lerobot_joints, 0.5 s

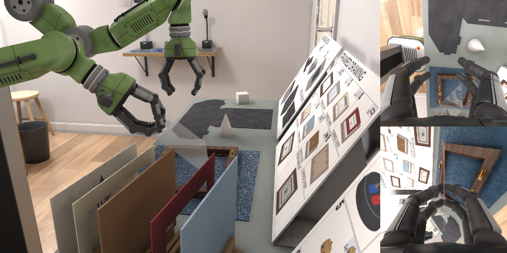R joints -37 -48 52 95 144 61 9, 450 -3 133, 73 22 -64, -61 -19 -77, 0, tips 18 -5 146, 18 6 146, -18 6 145, -18 -5 145. L joints 11 -21 57 83 73 -162 -113, 428 262 147, 0 0 -100, 100 8 0, 54, tips 18 35 146, 18 -35 147, -18 -35 146, -18 35 146. Torso joints 736. Base. Camera 725 -710 383, -26 91 -33, 96 26 -4
{"right_j1.pos": -36.8, "right_j2.pos": -47.9, "right_j3.pos": 52.2, "right_j4.pos": 94.7, "right_j5.pos": 144.1, "right_j6.pos": 61.2, "right_j7.pos": 8.7, "right_grip.pos": 0, "right_thumb_x.pos": 18.4, "right_thumb_y.pos": -4.6, "right_thumb_z.pos": 145.5, "right_index_x.pos": 18.4, "right_index_y.pos": 6.3, "right_index_z.pos": 145.6, "right_middle_x.pos": -18.4, "right_middle_y.pos": 5.9, "right_middle_z.pos": 145.2, "right_ring_x.pos": -18.4, "right_ring_y.pos": -5.1, "right_ring_z.pos": 145.5, "left_j1.pos": 10.6, "left_j2.pos": -21.3, "left_j3.pos": 56.7, "left_j4.pos": 82.5, "left_j5.pos": 72.7, "left_j6.pos": -162.2, "left_j7.pos": -113.1, "left_grip.pos": 43, "left_thumb_x.pos": 18.2, "left_thumb_y.pos": 35.1, "left_thumb_z.pos": 146.4, "left_index_x.pos": 18.4, "left_index_y.pos": -34.9, "left_index_z.pos": 146.5, "left_middle_x.pos": -18.4, "left_middle_y.pos": -35.0, "left_middle_z.pos": 146.5, "left_ring_x.pos": -18.4, "left_ring_y.pos": 35.2, "left_ring_z.pos": 146.5, "t1.pos": 736.1, "forward.pos": 0.0, "left.pos": 0.0, "turn_left.pos": 0.0}

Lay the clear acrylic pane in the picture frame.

{"right_j1.pos": -36.2, "right_j2.pos": -45.6, "right_j3.pos": 49.7, "right_j4.pos": 92.3, "right_j5.pos": 144.7, "right_j6.pos": 56.9, "right_j7.pos": 10.8, "right_grip.pos": 0, "right_thumb_x.pos": 18.4, "right_thumb_y.pos": 24.4, "right_thumb_z.pos": 125.6, "right_index_x.pos": 18.4, "right_index_y.pos": -33.6, "right_index_z.pos": 113.9, "right_middle_x.pos": -18.4, "right_middle_y.pos": -33.8, "right_middle_z.pos": 114.3, "right_ring_x.pos": -18.4, "right_ring_y.pos": 34.4, "right_ring_z.pos": 114.1, "left_j1.pos": 10.6, "left_j2.pos": -21.3, "left_j3.pos": 56.7, "left_j4.pos": 82.5, "left_j5.pos": 72.7, "left_j6.pos": -162.2, "left_j7.pos": -113.1, "left_grip.pos": 43, "left_thumb_x.pos": 18.8, "left_thumb_y.pos": 35.5, "left_thumb_z.pos": 146.7, "left_index_x.pos": 18.4, "left_index_y.pos": -35.0, "left_index_z.pos": 146.5, "left_middle_x.pos": -18.4, "left_middle_y.pos": -35.1, "left_middle_z.pos": 146.4, "left_ring_x.pos": -18.4, "left_ring_y.pos": 35.3, "left_ring_z.pos": 146.4, "t1.pos": 736.1, "forward.pos": 0.0, "left.pos": 0.1, "turn_left.pos": 0.0}
